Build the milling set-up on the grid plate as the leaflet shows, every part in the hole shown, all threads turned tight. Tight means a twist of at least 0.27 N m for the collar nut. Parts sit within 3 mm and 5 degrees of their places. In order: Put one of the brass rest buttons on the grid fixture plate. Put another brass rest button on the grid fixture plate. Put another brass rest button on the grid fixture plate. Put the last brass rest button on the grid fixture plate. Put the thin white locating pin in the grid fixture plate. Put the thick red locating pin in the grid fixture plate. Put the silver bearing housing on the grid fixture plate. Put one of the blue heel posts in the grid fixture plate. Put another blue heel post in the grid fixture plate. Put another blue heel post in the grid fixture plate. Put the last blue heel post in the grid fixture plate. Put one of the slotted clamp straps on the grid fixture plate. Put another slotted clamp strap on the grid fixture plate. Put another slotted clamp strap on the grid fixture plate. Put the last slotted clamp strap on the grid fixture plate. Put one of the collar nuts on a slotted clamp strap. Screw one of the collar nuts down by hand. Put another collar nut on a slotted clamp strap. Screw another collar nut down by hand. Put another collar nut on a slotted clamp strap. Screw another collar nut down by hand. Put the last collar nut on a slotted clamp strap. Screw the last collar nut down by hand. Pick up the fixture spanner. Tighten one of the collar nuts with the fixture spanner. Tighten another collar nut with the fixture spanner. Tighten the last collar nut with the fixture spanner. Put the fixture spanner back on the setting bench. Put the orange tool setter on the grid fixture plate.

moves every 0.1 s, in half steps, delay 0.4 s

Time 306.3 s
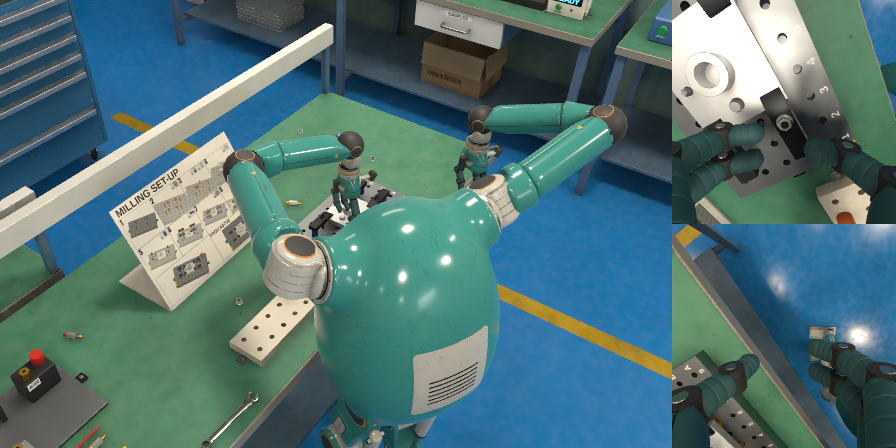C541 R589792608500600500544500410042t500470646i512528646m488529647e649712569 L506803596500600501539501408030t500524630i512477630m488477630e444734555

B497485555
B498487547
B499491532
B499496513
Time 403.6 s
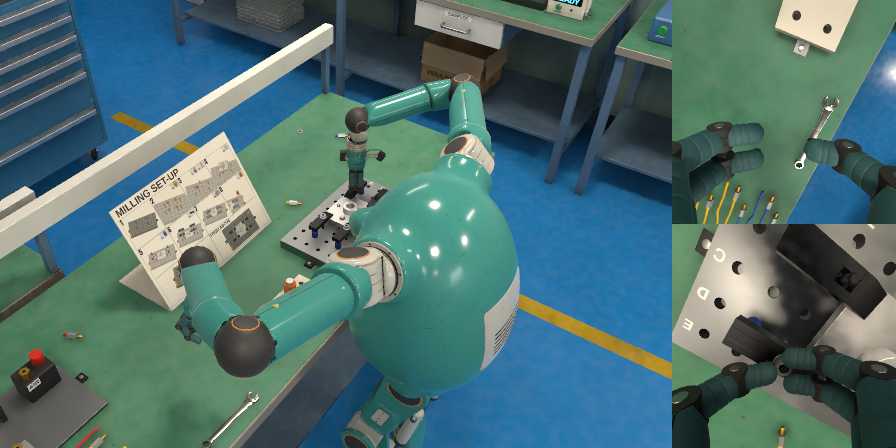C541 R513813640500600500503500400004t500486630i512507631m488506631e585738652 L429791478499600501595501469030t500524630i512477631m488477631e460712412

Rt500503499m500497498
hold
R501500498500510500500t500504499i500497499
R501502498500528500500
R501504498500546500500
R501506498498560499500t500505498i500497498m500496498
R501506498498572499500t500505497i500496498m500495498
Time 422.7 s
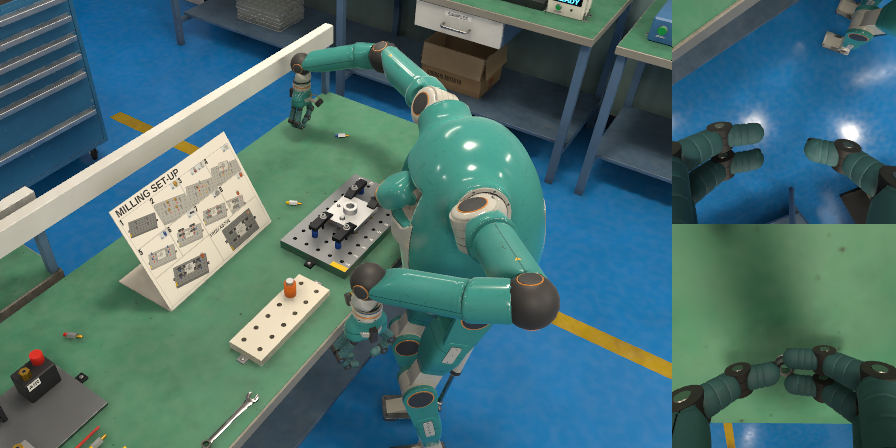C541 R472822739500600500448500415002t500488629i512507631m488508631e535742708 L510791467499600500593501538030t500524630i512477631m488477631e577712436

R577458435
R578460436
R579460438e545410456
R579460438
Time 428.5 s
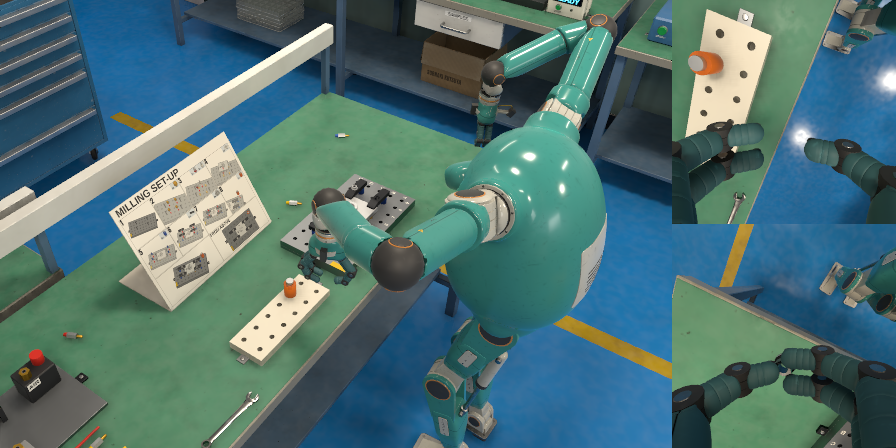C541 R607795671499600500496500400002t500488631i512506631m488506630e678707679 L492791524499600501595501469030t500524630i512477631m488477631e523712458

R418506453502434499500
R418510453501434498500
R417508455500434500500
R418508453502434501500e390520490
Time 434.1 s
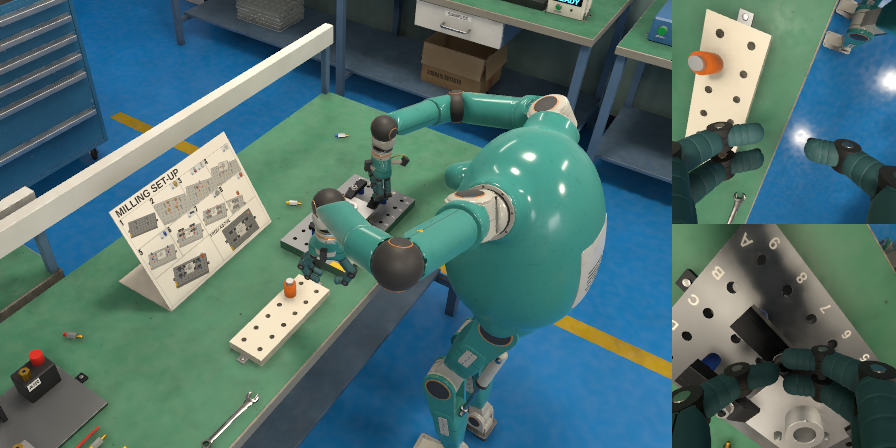C541 R529812629499600501518501402002t500488630i512506631m488506631e587764675 L492791524499600501595501469030t500524630i512477631m488477631e523712458

R502504499498600501500e503508497
R501504498496602499500e499496502
R501504498496602499500
R501504498498602501500e502510499
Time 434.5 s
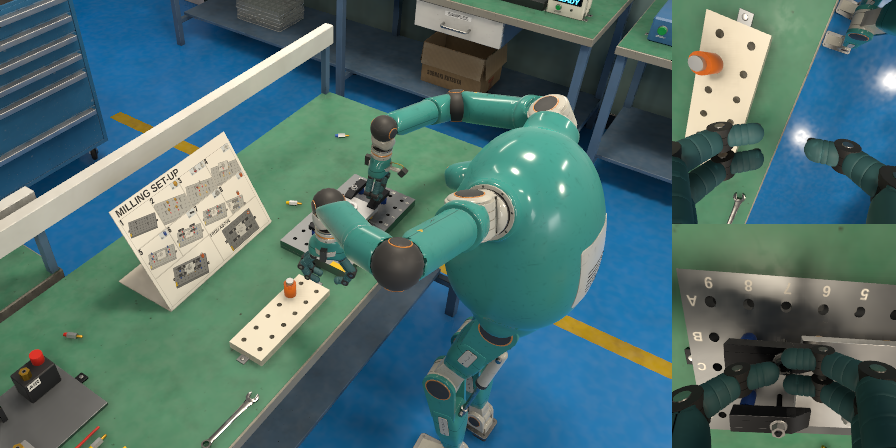C541 R529812629499600501444500417002t500488630i512506631m488506631e587764675 L492791524499600501595501469030t500524630i512477631m488477631e523712458

R501504498498602501500e501498502
R501504498498602501500
R501504498498602501500e501508496
R501504498498602501500e499496502
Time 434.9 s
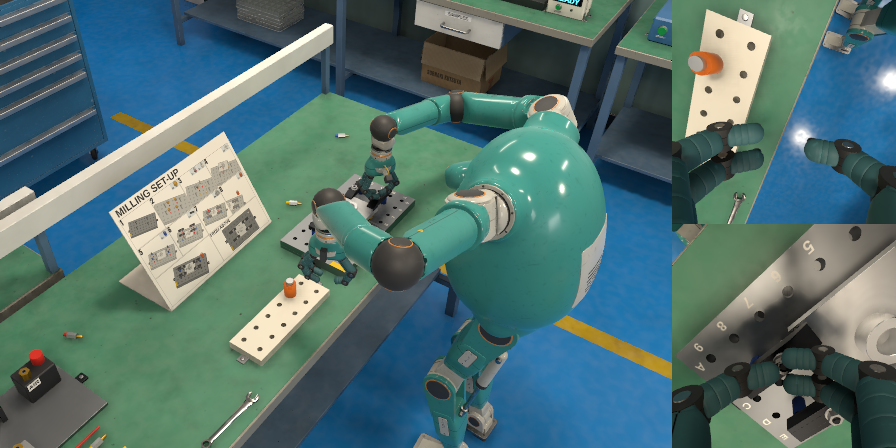C541 R529812629499600500402499479002t500488630i512506631m488506631e587764675 L492791524499600501595501469030t500524630i512477631m488477631e523712458

R501504498498602499500
R500504500498600499500m500495496e501508496
R500504500498600501500e501496502
R500504500498602501500
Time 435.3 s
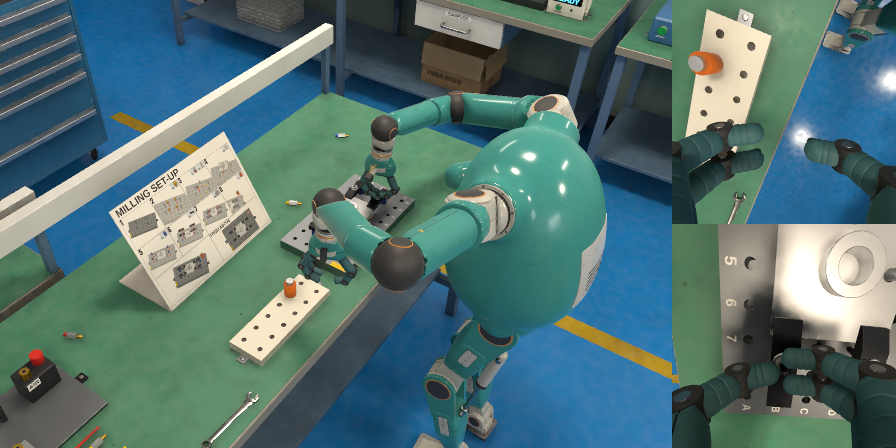C541 R529812629498600501415498553002t500488630i512506631m488507631e587765675 L492791524499600501595501469030t500524630i512477631m488477631e523712458

R500502500498602501500
R500502500498602501500e502520492
R500502500498596499500
R500502500500560500500
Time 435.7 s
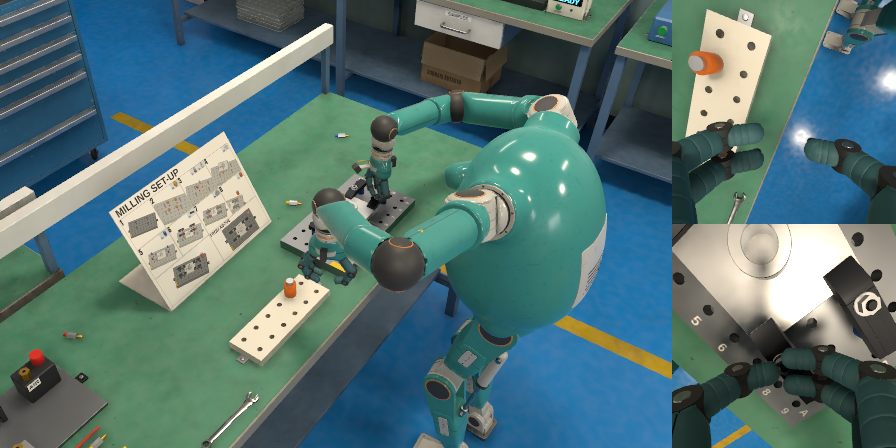C541 R529812629499600501475499597002t500488630i512506631m488507630e587764675 L492791524499600501595501469030t500524630i512477631m488477631e523712458

hold
hold
R500502500500500500500
Rt500505498i500496498m500496498
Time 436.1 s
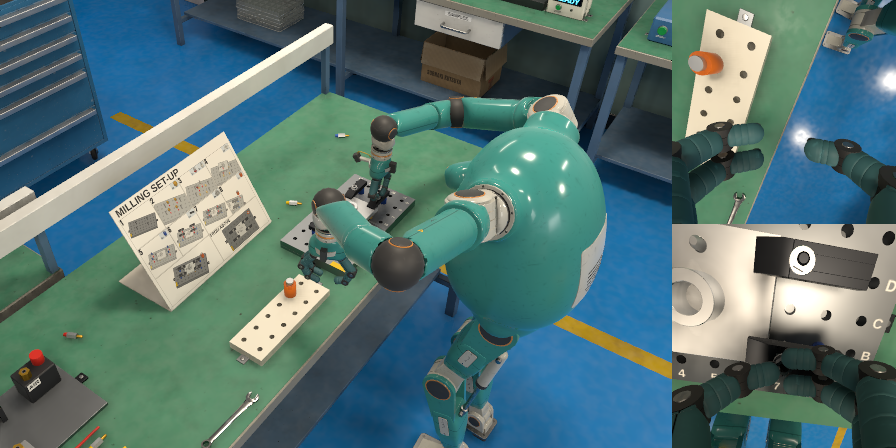C541 R529812629499600501545500589002t500488630i512506631m488507630e587768673 L492791524499600501595501469030t500524630i512477631m488477631e523712458

Rt500502499i500498499m500499499
Rt500499500i500501500m500501500
Rt500498500i500502500m500502500
Rt500496500i500504500m500504500
Rt500495500i500505500m500505500
R500500500t500492500i500511500m500510500
Rt500496500i500509500
hold
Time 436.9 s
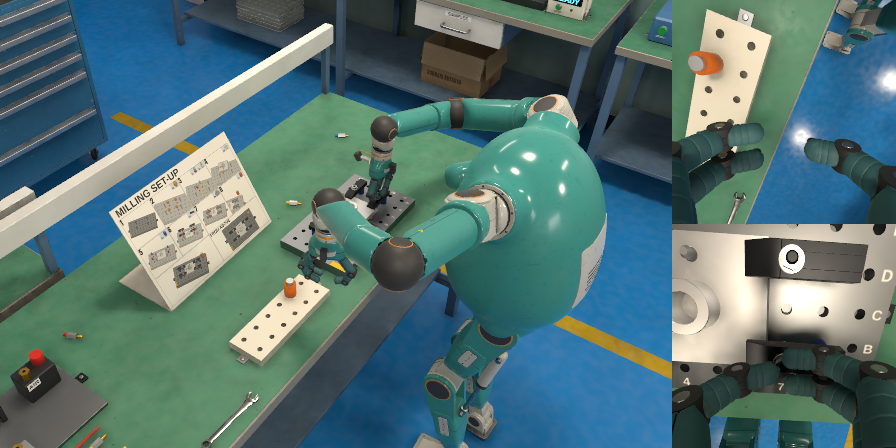C541 R529812629499600501548499588003t500487630i512507631m488507630e587769673 L492791524499600501595501469030t500524630i512477631m488477631e523712458

hold
hold
hold
R500500500500492500500
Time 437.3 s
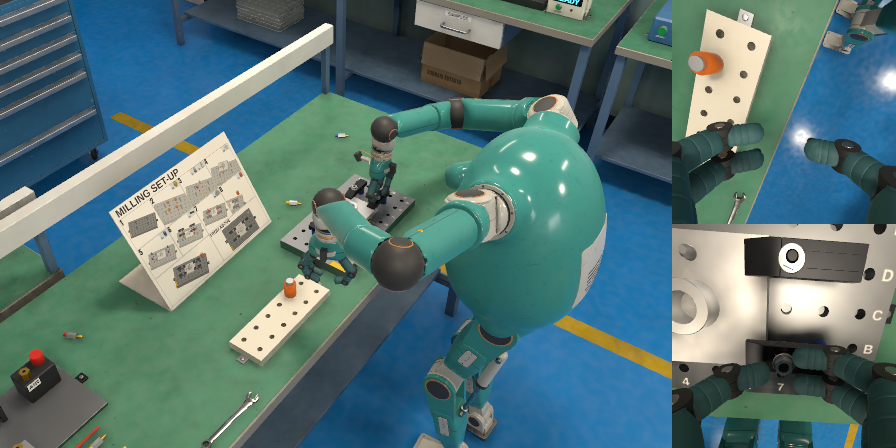C541 R529812629499600501548499588019t500480630i512516631m488516630e587769673 L492791524499600501595501469030t500524630i512477631m488477631e523712458

R500502500500456500500
R500504500501416498500
R501502498502398499500
R500500500502396501500
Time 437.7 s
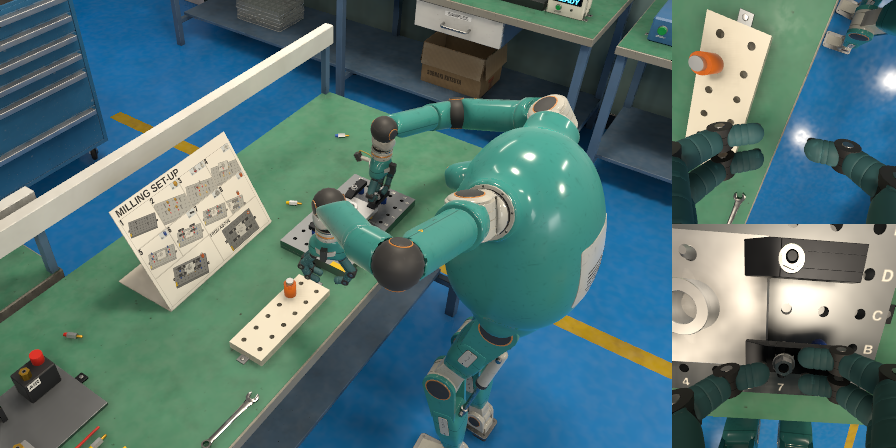C541 R529812629499600501547499588021t500480630i512519631m488518630e587769673 L492791524499600501595501469030t500524630i512477631m488477631e523712458

R500500500502396501500
R500502500502394499500e497472510
R500500500502394499500
R500500500501396498500
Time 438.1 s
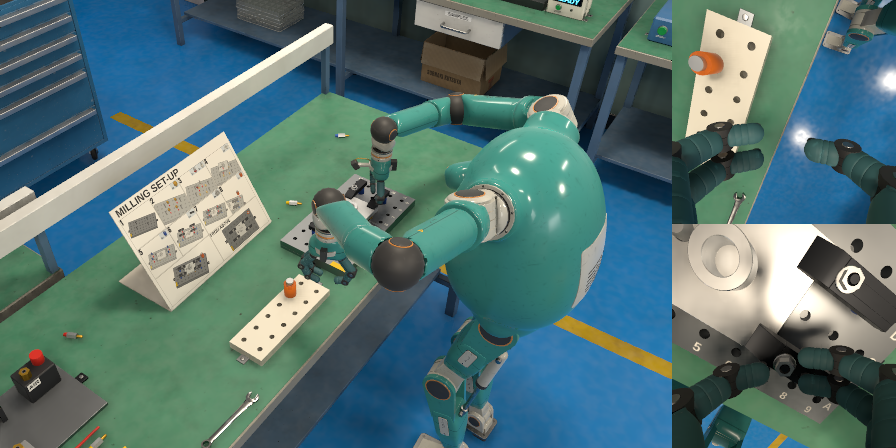C541 R529813628499600501486499599021t500480630i512519631m488518630e587766674 L492791524499600501595501469030t500524630i512477631m488477631e523712458

R500500500501396498500
R500500500502396499500
R500500500502394501500
R500500500502394501500
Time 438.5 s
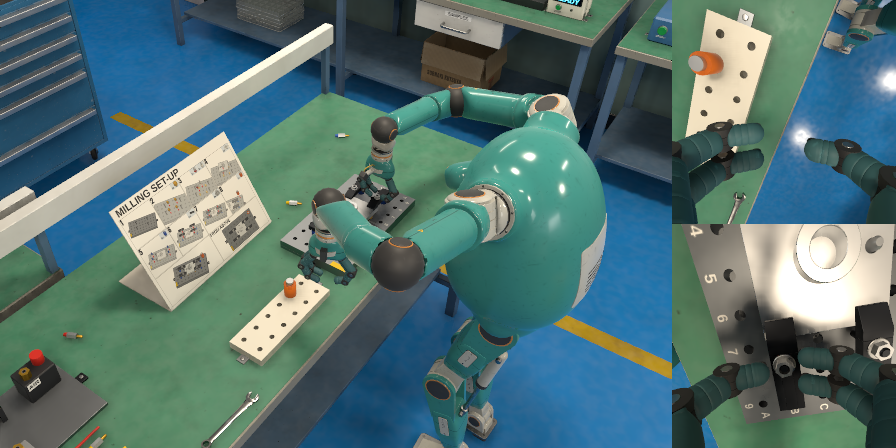C541 R529813628499600501419498559021t500480630i512519631m488518630e586760676 L492791524499600501595501469030t500524630i512477631m488477631e523712458

R502500501502396499500
R500500500502396499500
R500500500502394499500e497478503
R500500500502394499500
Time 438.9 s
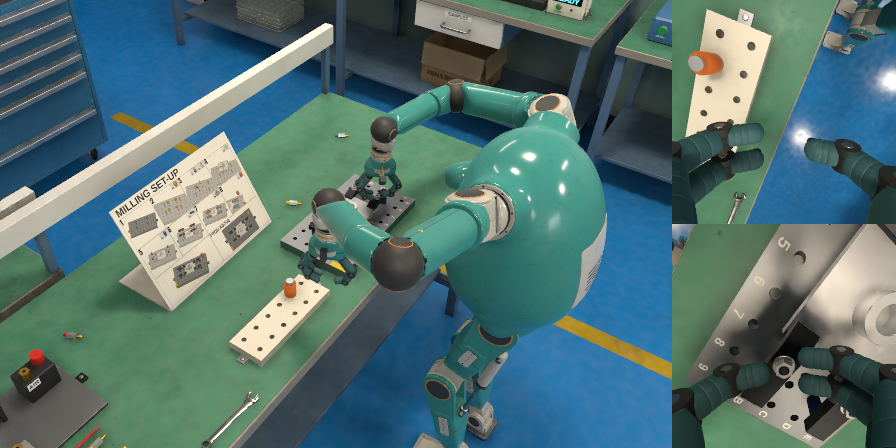C541 R529813628499600501402499482021t500480630i512519631m488518630e586757677 L492791524499600501595501469030t500524630i512477631m488477631e523712458

R498498499500396500500
R500500500501396498500
R500500500502396499500
R500500500502394501500
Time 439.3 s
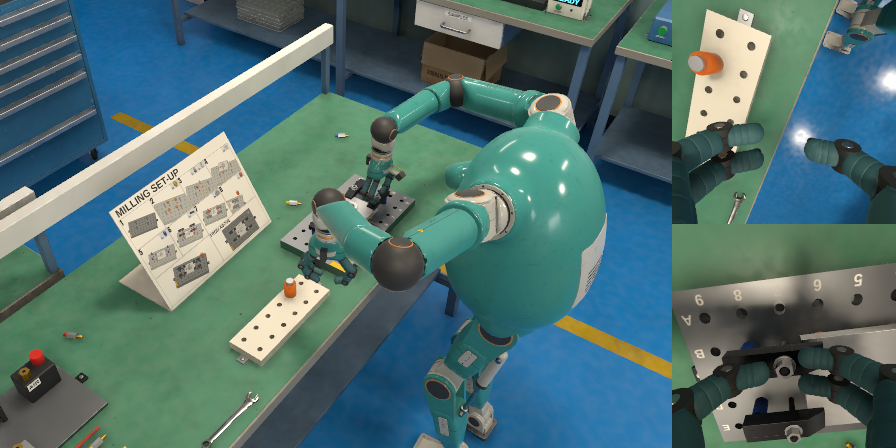C541 R529813628499600501445500417021t500480630i512519631m488518630e585753678 L492791524499600501595501469030t500524630i512477631m488477631e523712458

R500500500502394501500
R500500500502396499500
R500502500502396499500e496484499
R500502500502394501500
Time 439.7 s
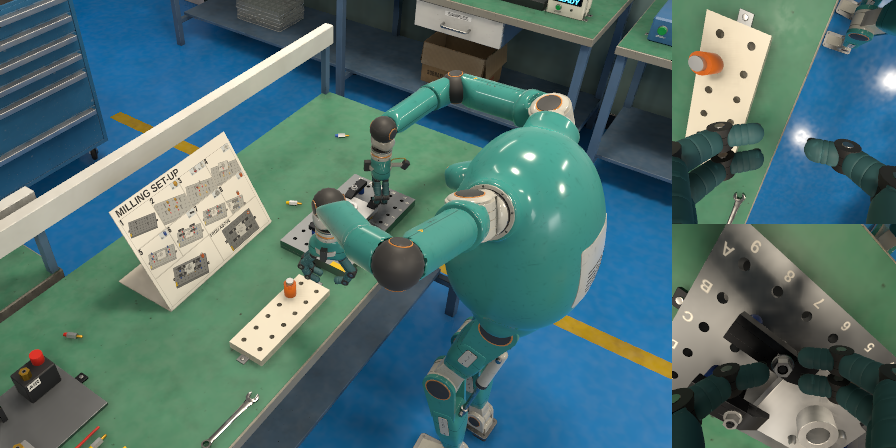C541 R529813628499600501521501402021t500480630i512519631m488518630e585750678 L492791524499600501595501469030t500524630i512477631m488477631e523712458

R500502500502394501500
R500504500502402499500t500505500i500496500m500496500
R500502500502440501500t500506500i500495500
R500500500500480500500i500495500m500495501
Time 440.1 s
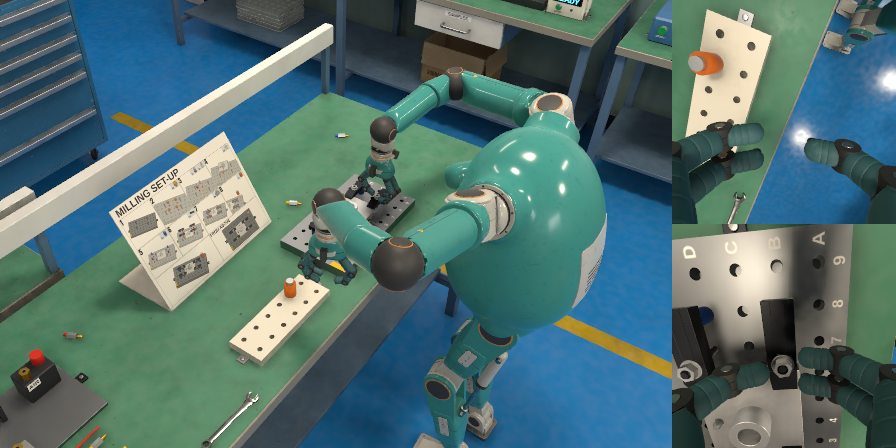C541 R529813628499600501585501448021t500480630i512519631m488518630e584747678 L492791524499600501595501469030t500524630i512477631m488477631e523712458

Rt500504500i500495500m500495501
Rt500498499i500495500m500495500
Rt500498499i500495500m500494500
Ri500500499m500494499
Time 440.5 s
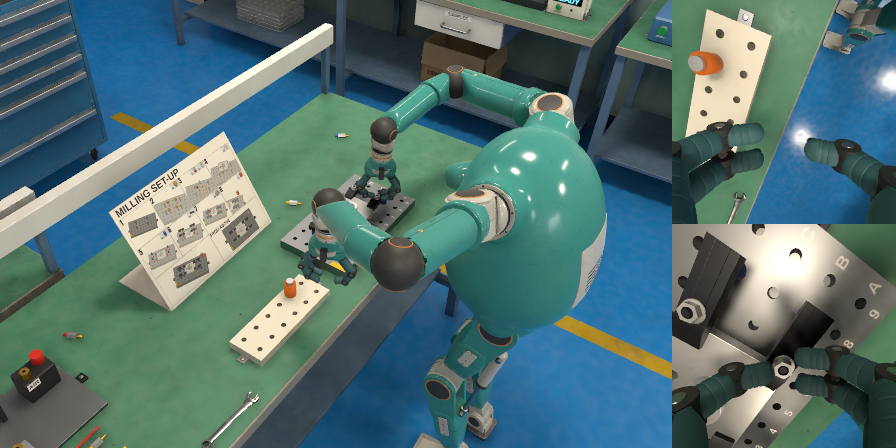C541 R529814628499600501600501502014t500484630i512515631m488515630e584746678 L492791524499600501595501469030t500524630i512477631m488477631e523712458

Rt500501500i500499500m500499500
Rt500504499i500498499m500499498
Rt500505498i500497499m500498498
Ri500496498
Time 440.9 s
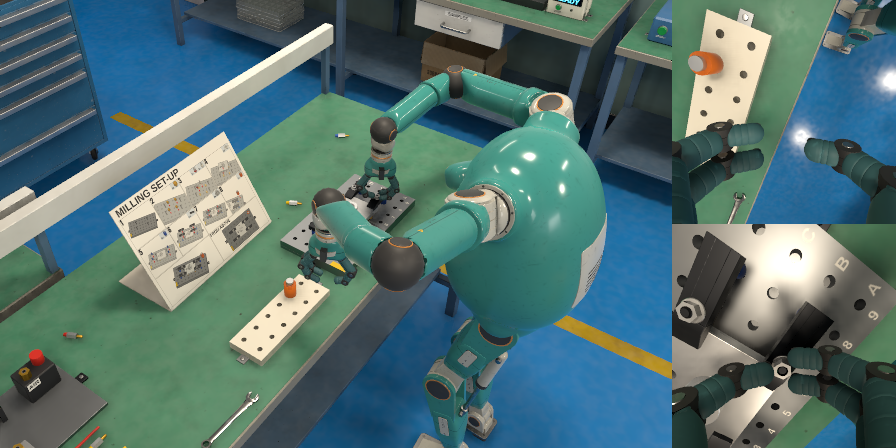C541 R529814628499600501600501502010t500483630i512511631m488510631e584746678 L492791524499600501595501469030t500524630i512477631m488477631e523712458

Ri500495497m500496497
Rt500505497
hold
Rm500496498
R500500500500506500500
R500500500500544500500i500494497
R498500499498584501500
R498500499498600501500
R498500499498604501500t500506496m500495497e500504500
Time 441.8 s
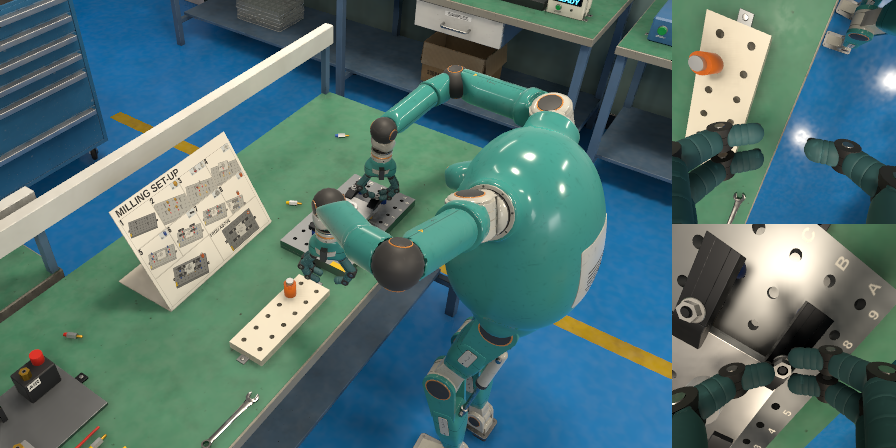C541 R529814628499600501600501501010t500484630i512511631m488510631e584746678 L492791524499600501595501469030t500524630i512477631m488477631e523712458

R498500499498604499500i500493496
R500500500498604499500
R500500500498606501500
R500500500498606501500
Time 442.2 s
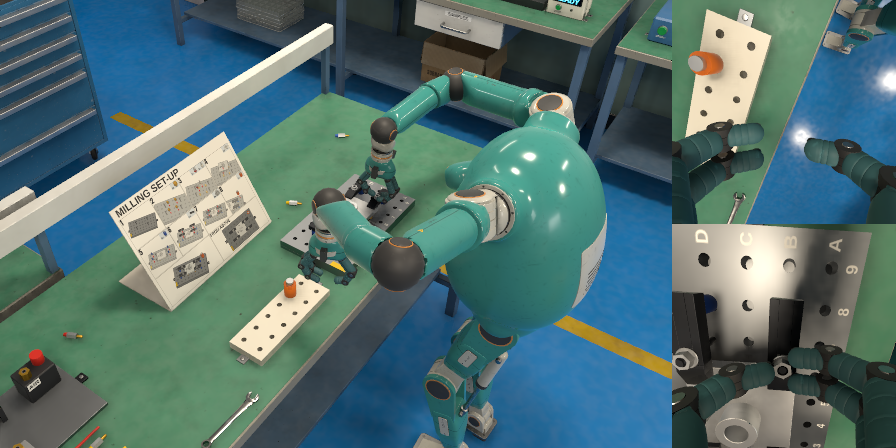C541 R529814628499600501582501443010t500484630i512511631m488510631e585748678 L492791524499600501595501469030t500524630i512477631m488477631e523712458

R500500500498604501500
R500500500498604499500
R500500500498604499500
R500500500498604501500e502508499
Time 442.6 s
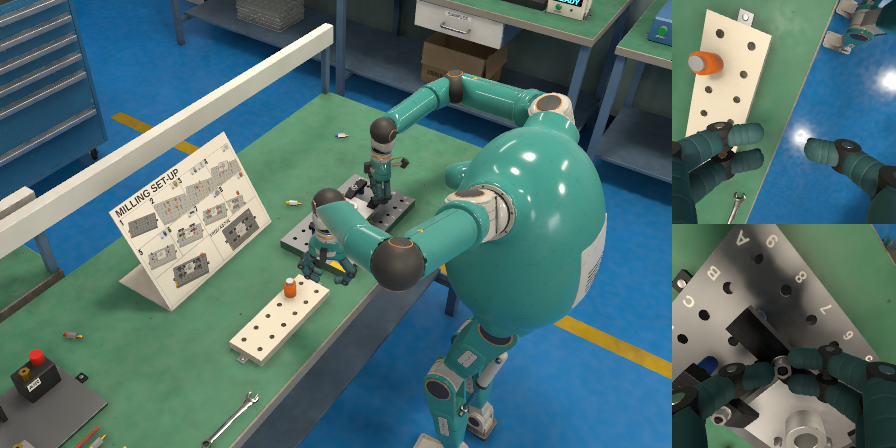C541 R529814628499600501516501401010t500484629i512511631m488510631e585750678 L492791524499600501595501469030t500524630i512477631m488477631e523712458

R500498500498604501500
R500498500498604501500
R500498500498604501500
R500498500498604501500
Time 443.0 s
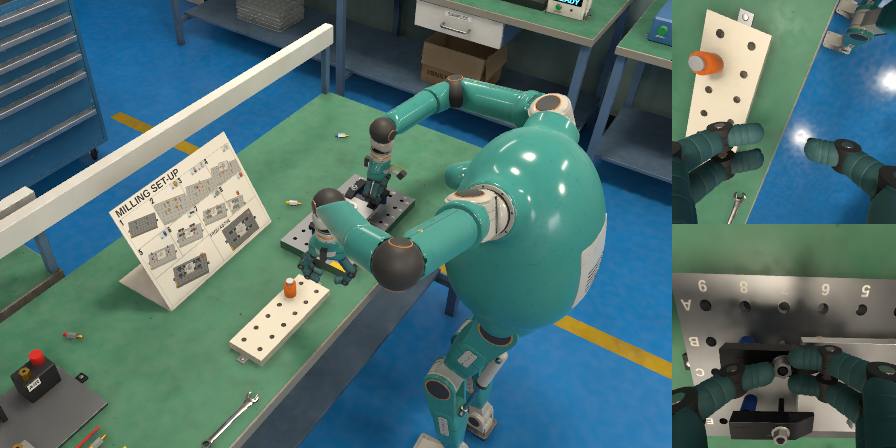C541 R529814628499600501441500420010t500484629i512511631m488510631e585753677 L492791524499600501595501469030t500524630i512477631m488477631e523712458

R500498500498604501500
R500498500498604501500
R500498500498604501500
R500498500498606501500e501514496
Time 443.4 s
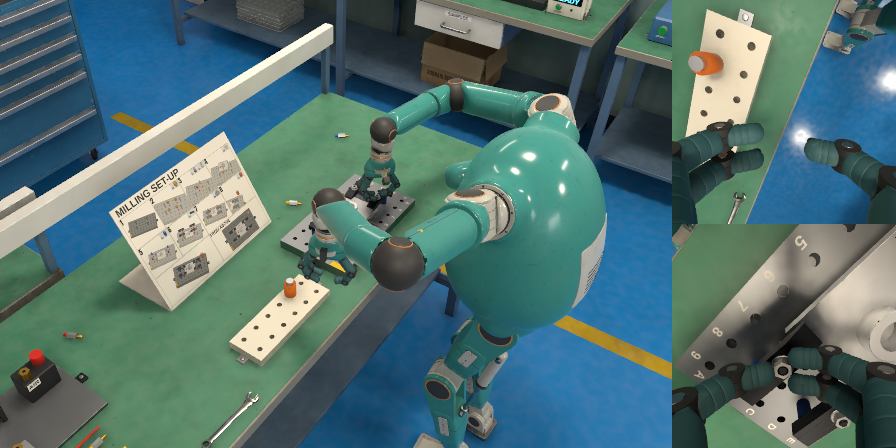C541 R529814629499600501401499486010t500484629i512511631m488510631e586756677 L492791524499600501595501469030t500524630i512477631m488477631e523712458

R500498500498606499500
R501498498498604499500
R501498498498604501500
R501498498498604501500
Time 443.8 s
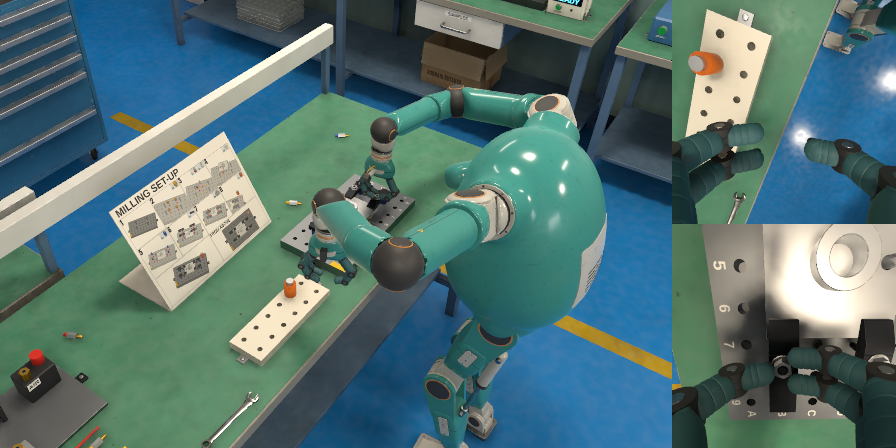C541 R529814629498600501421498562010t500484629i512511631m488510631e587761676 L492791524499600501595501469030t500524630i512477631m488477631e523712458

R500500500498604501500
R499502502500596500500t500505499i500498500m500496498e500518492
R500502500500560500500
R500502500500522500500t500505498m500495498
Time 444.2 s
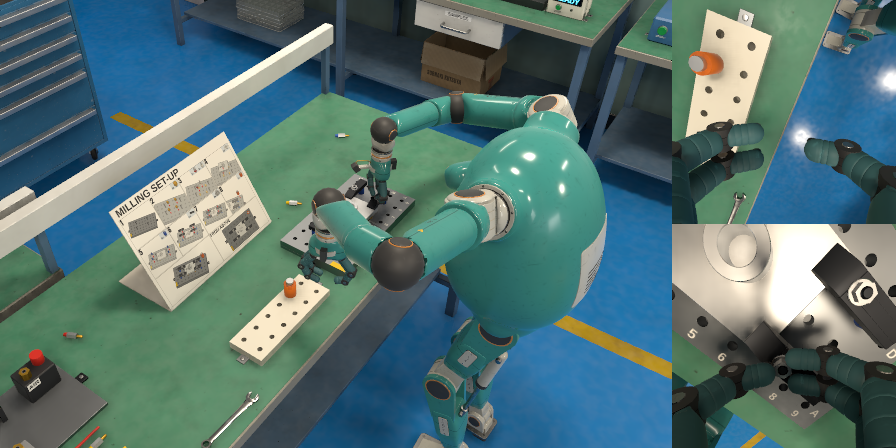C541 R529813629498600500490499599004t500486628i512507629m488508630e587765675 L492791524499600501595501469030t500524630i512477631m488477631e523712458

Rt500505498i500497499
Ri500496499
Rt500504498i500497499m500495498
Rt500501499i500499499m500498499
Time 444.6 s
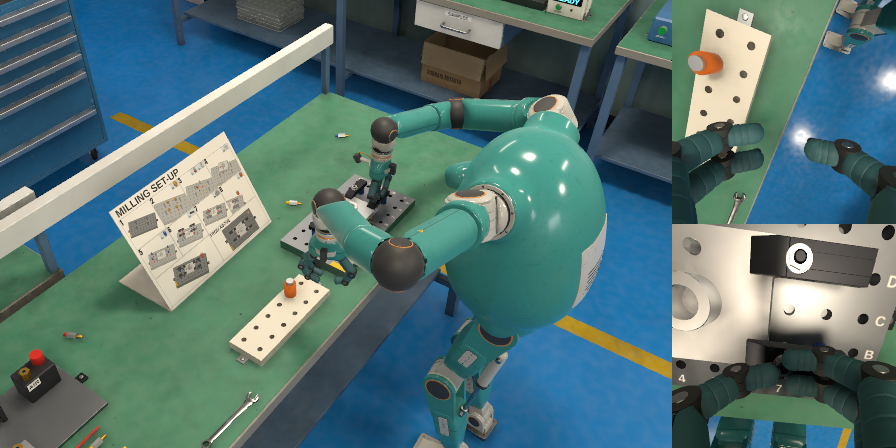C541 R529813628498600501545500590003t500487628i512507629m488508630e587769673 L492791524499600501595501469030t500524630i512477631m488477631e523712458

Rt500499500i500501500m500501500
Rt500498500i500503500m500503500
Rt500496500i500504500m500504500
Rt500495500i500505500m500505500
Rt500493501i500510501m500508500
Rt500497501
Ri500506501
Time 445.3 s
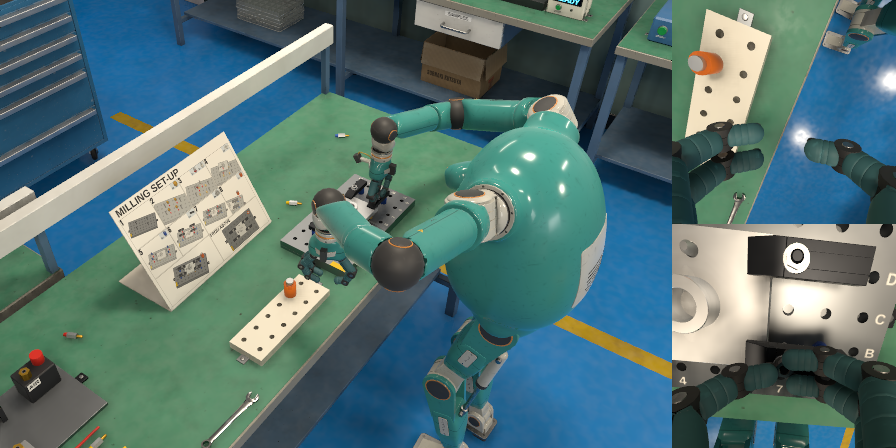C541 R529813629499600501545500589006t500486628i512508629m488509630e587769673 L492791524499600501595501469030t500524630i512477631m488477631e523712458

Ri500503501
R500500500500492500500
R500498500500454500500
R500498500502416499500
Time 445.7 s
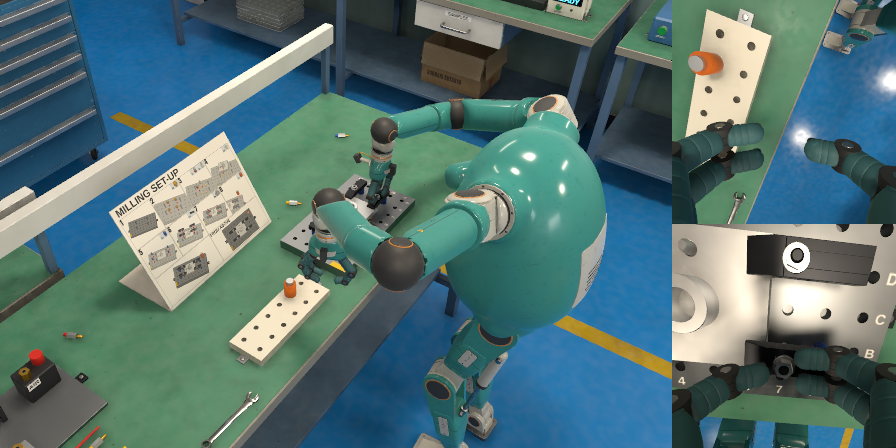C541 R529814629499600501545500589020t500480629i512517630m488517630e587769673 L492791524499600501595501469030t500524630i512477631m488477631e523712458

R500500500502400499500
R502500501502396499500
R501498502502394501500
R500500500501394498500e499472510
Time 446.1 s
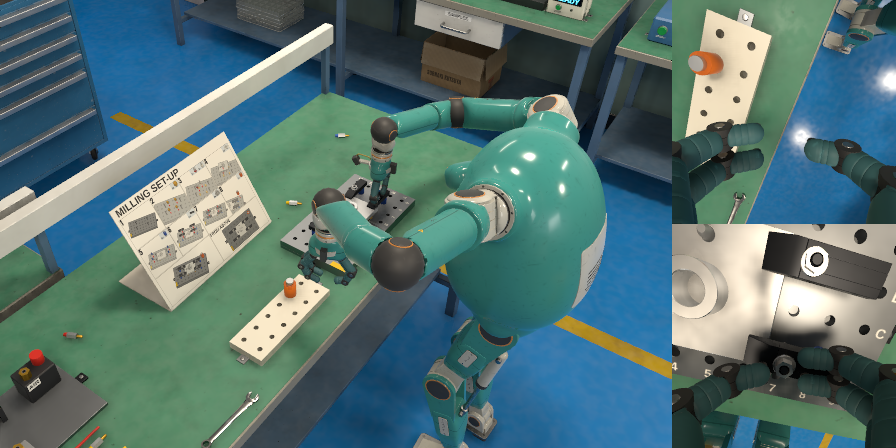C541 R529813629498600501522499598021t500480629i512518630m488518630e587768674 L492791524499600501595501469030t500524630i512477631m488477631e523712458

R500500500502396499500
R500500500502396501500
R500500500501394498500
R500500500502394499500
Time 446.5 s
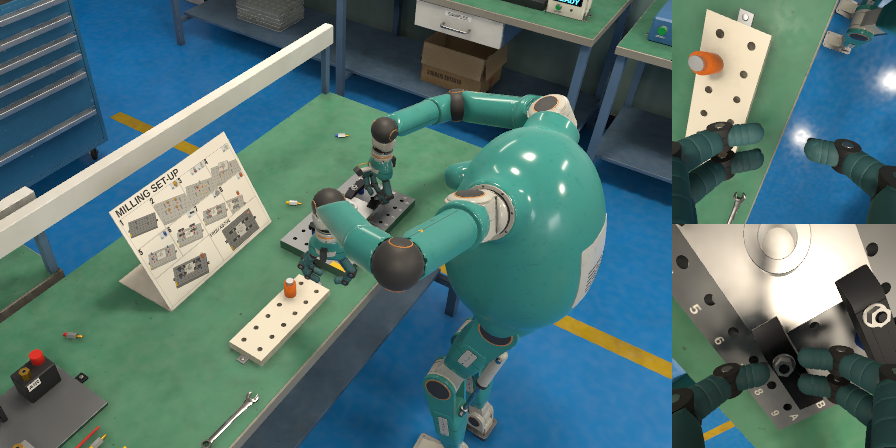C541 R529813629498600501445498584021t500480629i512518630m488518630e587763676 L492791524499600501595501469030t500524630i512477631m488477631e523712458

R500500500502396501500
R500500500502396499500
R500500500502394499500
R498500499502394499500
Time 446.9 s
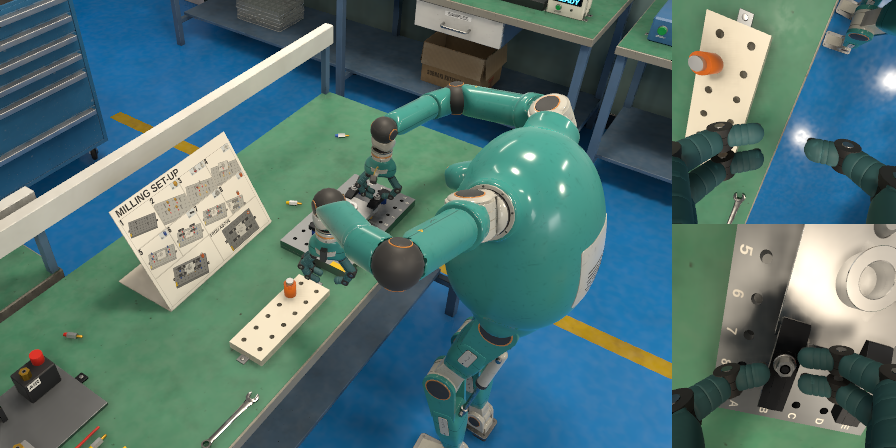C541 R529813629499600501402499518021t500480629i512518630m488518630e586758677 L492791524499600501595501469030t500524630i512477631m488477631e523712458

R499500502502396499500e497478503
R500500500501396498500
R500498500500394500500
R500500500502394501500
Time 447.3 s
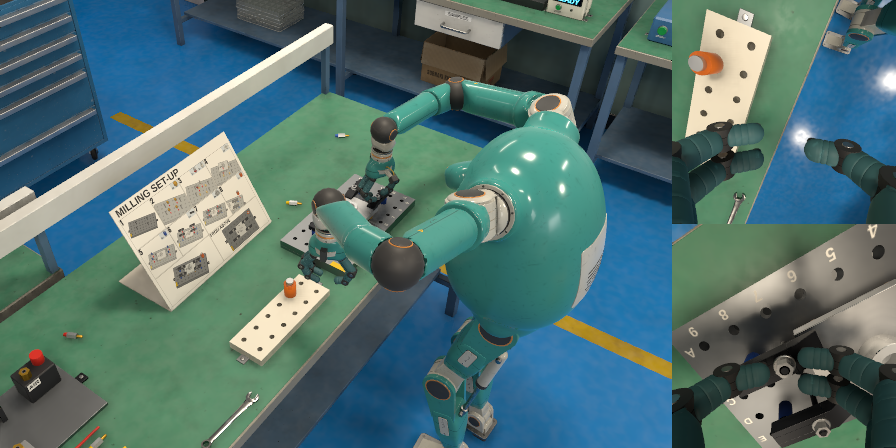C541 R529813629499600501419499442021t500480629i512518630m488518630e586755677 L492791524499600501595501469030t500524630i512477631m488477631e523712458

R500500500502396499500
R500500500502396499500
R500500500502394501500
R500500500502394501500
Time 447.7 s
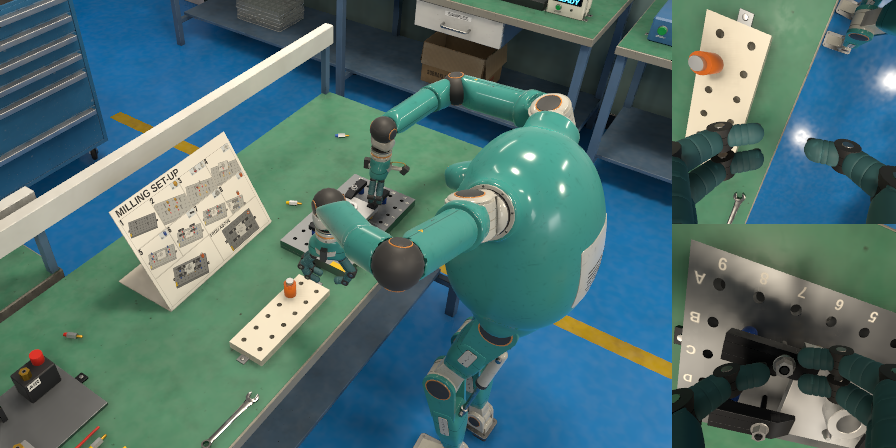C541 R529813629499600500485500401021t500480629i512518630m488518630e585751678 L492791524499600501595501469030t500524630i512477631m488477631e523712458

R500502500502396499500e496484501
R500502500502396499500
R500502500502396501500
R500502500502402501500t500505500i500496500m500496500
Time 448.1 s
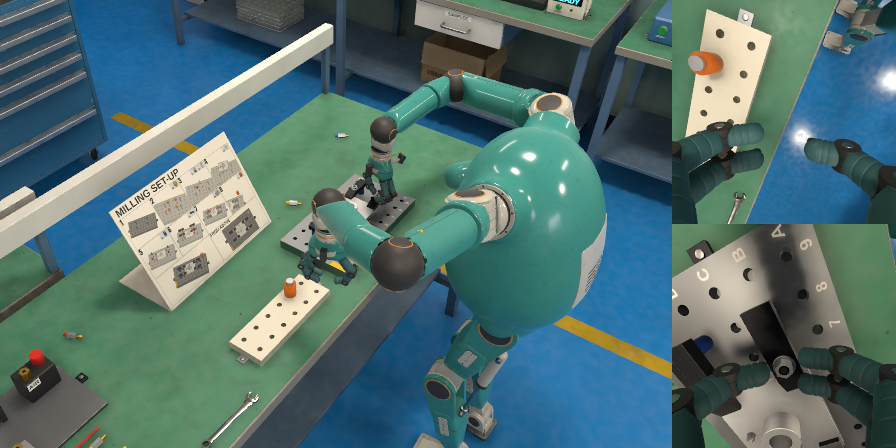C541 R529813629499600501561501421021t500480629i512518630m488518630e585749678 L492791524499600501595501469030t500524630i512477631m488477631e523712458

R500502500502440501500t500506500i500495500m500495500
R500500500500478500500i500495500
Rt500501500i500495500m500495500
Rt500498500i500495500m500495500
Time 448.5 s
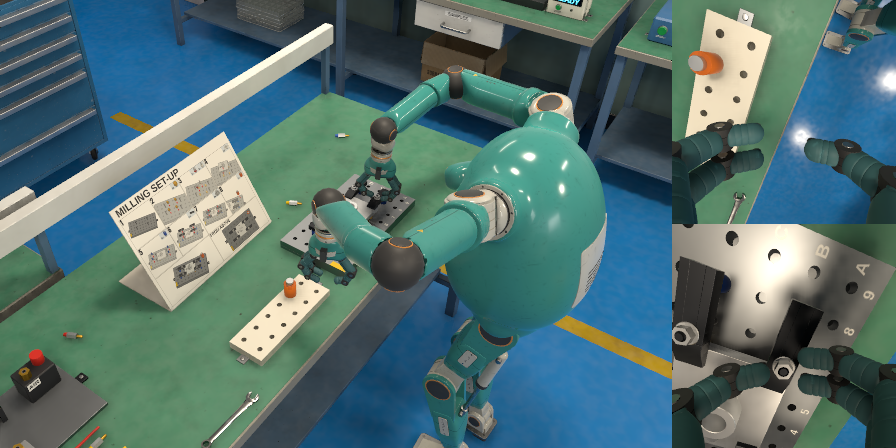C541 R529814629499600501599501488021t500481629i512518630m488518630e584746678 L492791524499600501595501469030t500524630i512477631m488477631e523712458

Ri500495500m500495500
Ri500495500m500501500
Rt500502499i500500499m500499499
Rt500504498i500498498m500498498
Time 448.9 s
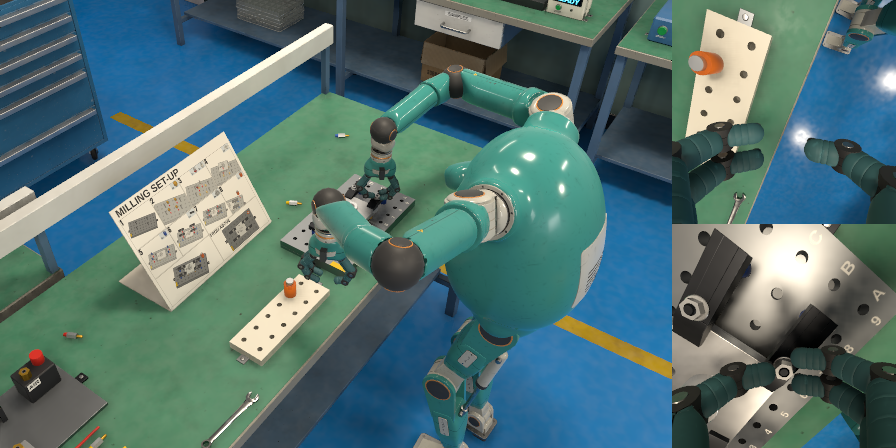C541 R529814629499600501600501507011t500485630i512512631m488512630e584746678 L492791524499600501595501469030t500524630i512477631m488477631e523712458

Rt500505498m500497499
Rm500496498
Ri500497498
Rm500495498
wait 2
R500500500500546500500
R501500498498590499500
R501500498498604499500
R501500498498604501500t500505497i500496498m500495497e501504498
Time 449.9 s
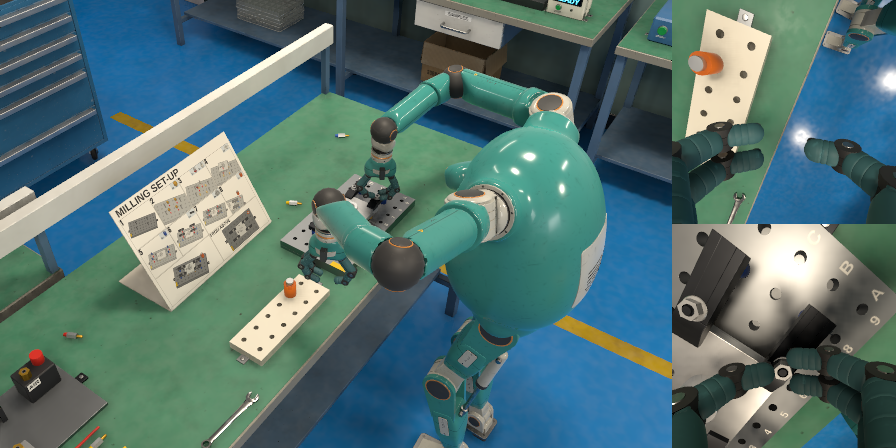C541 R529814629499600501600501506010t500484629i512510631m488512631e584746678 L492791524499600501595501469030t500524630i512477631m488477631e523712458

R501500498498606501500t500506497m500494497
R499500498498606499500
R499500498498606499500
R498500499498604501500
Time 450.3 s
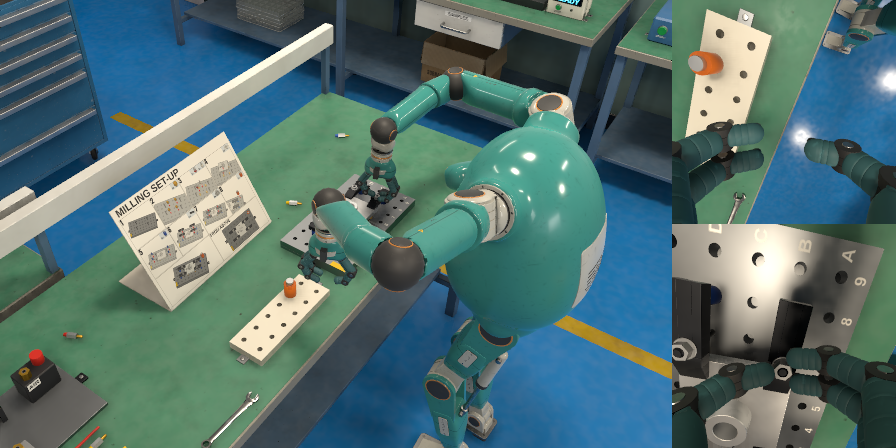C541 R529814629499600501589501454010t500484630i512510630m488511631e584748678 L492791524499600501595501469030t500524630i512477631m488477631e523712458

R498500499498604501500m500494496
R498500499498606501500
R498500499498606499500
R498500499498606499500e501510498
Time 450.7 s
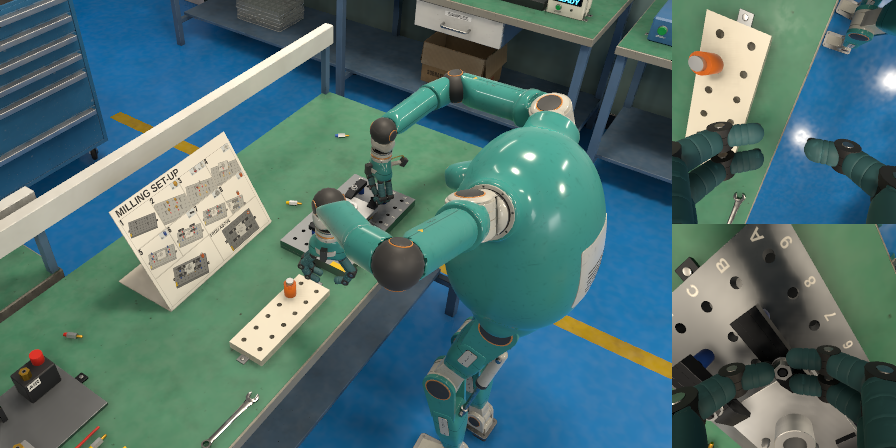C541 R529814628499600501528501404010t500484630i512510631m488511631e585750678 L492791524499600501595501469030t500524630i512477631m488477631e523712458

R498500499498604501500
R498500499498604501500
R498500499498606501500
R498500499498606501500
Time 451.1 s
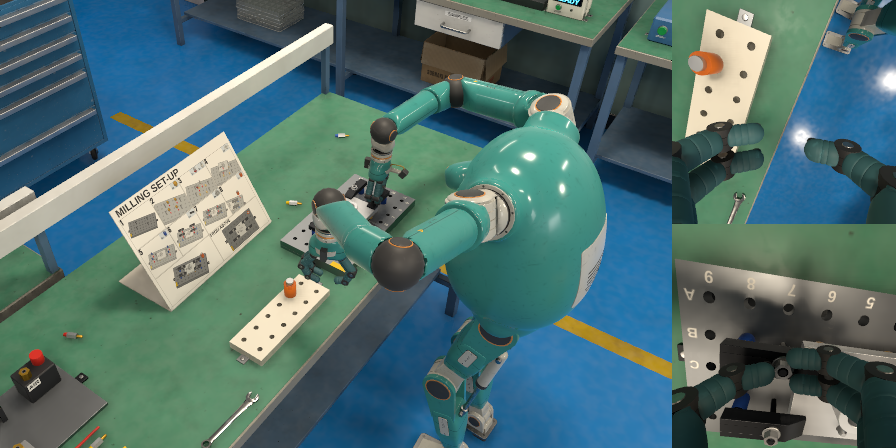C541 R529814628499600501450500413010t500484630i512510631m488511631e585753677 L492791524499600501595501469030t500524630i512477631m488477631e523712458

R498500499498604501500
R498500499498606501500t500508496i500496498m500494498e501512496
R498498499498606499500i500497499
R498500499498604499500
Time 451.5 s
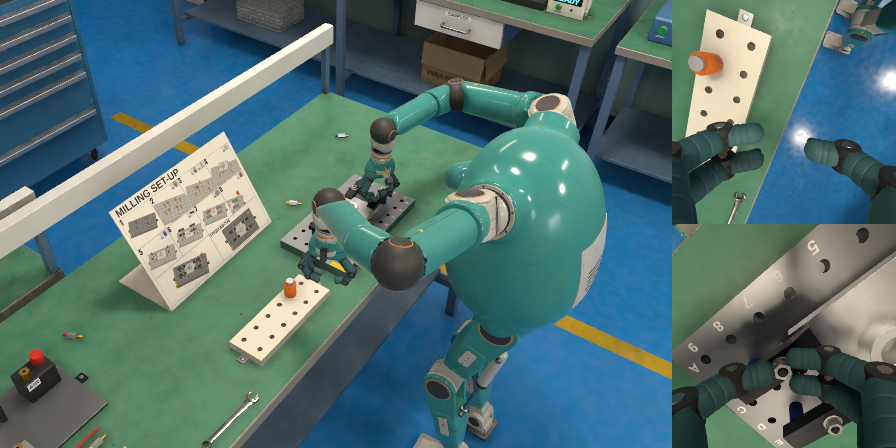C541 R529814628499600500403499476010t500484630i512510631m488511631e586756677 L492791524499600501595501469030t500524630i512477631m488477631e523712458

R498500501498606501500t500508496i500498500m500494498
R498500501498606501500m500494497
R498502501498604499500m500493497
R498502501500606500500
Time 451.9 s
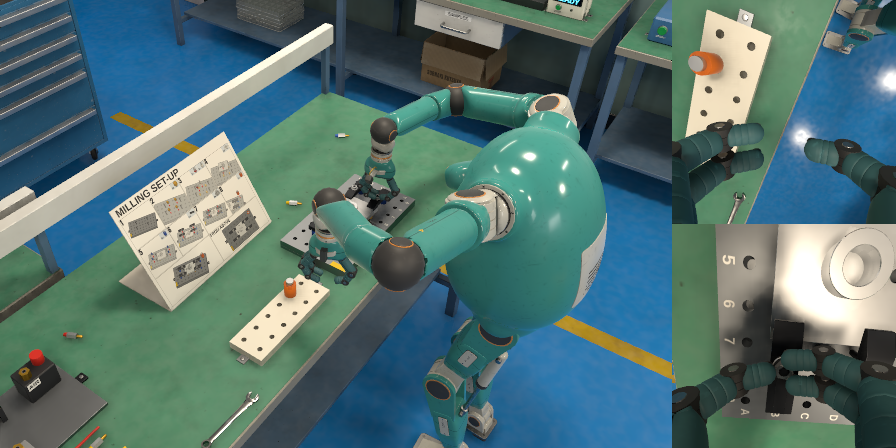C541 R529814628499600501415499553005t500485630i512506628m488509630e586760676 L492791524499600501595501469030t500524630i512477631m488477631e523712458

R499502502499606502500
R499502502498598501500e502520492
R499502502498560499500
R499502502500520500500
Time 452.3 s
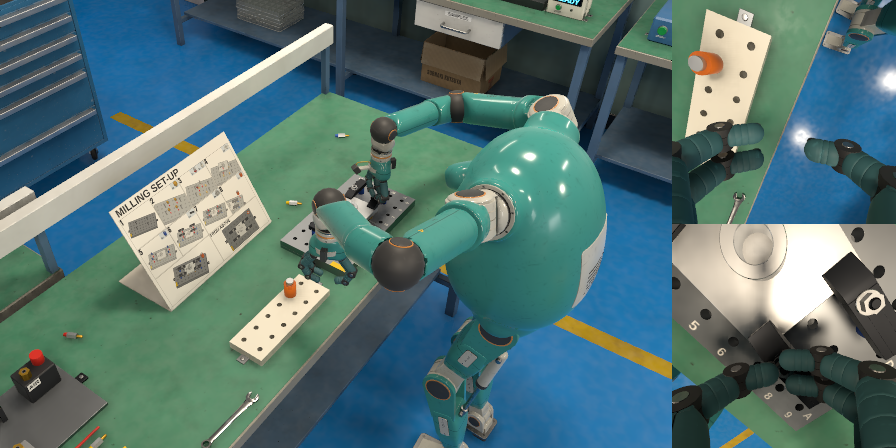C541 R529814629499600500479499598002t500487629i512505629m488508630e587765675 L492791524499600501595501469030t500524630i512477631m488477631e523712458

hold
Rm500493495
Rt500504498i500499500m500494496
Rt500501499m500498499
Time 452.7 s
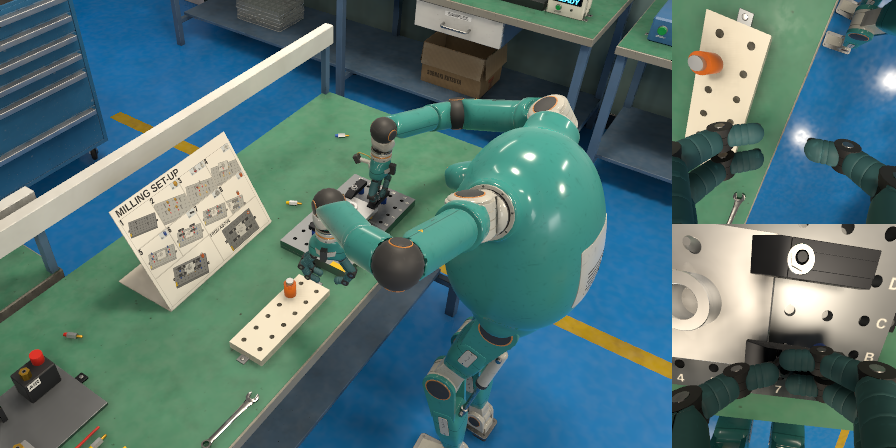C541 R529814629499600501544500590002t500487629i512505629m488508631e587769673 L492791524499600501595501469030t500524630i512477631m488477631e523712458

Rt500499500i500501500m500501500
Rt500498500i500503500m500503500
Rt500497500i500504500m500504500
Rt500495500i500505500m500505500
Rt500491502i500511501m500508500
R501500498t500494500
Rt500499500i500508501
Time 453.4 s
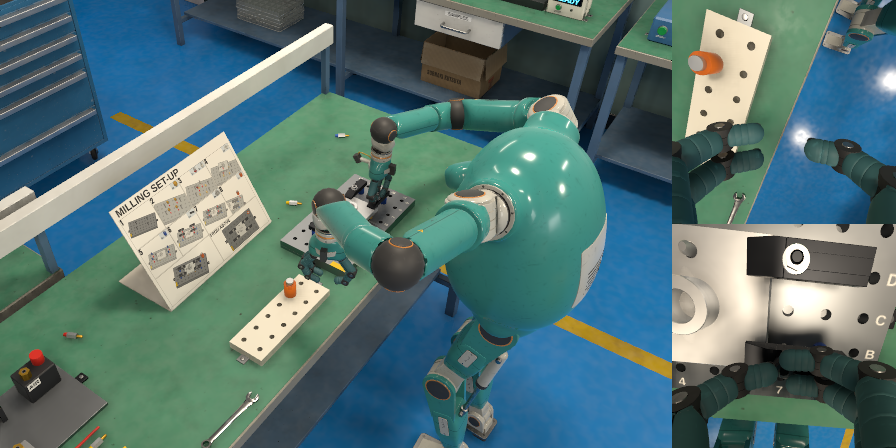C541 R529814629499600501545500589004t500486629i512505629m488509630e588769673 L492791524499600501595501469030t500524630i512477631m488477631e523712458

Ri500504501
R500498500500494500500
R500496500500458500500
R500492500502420499500
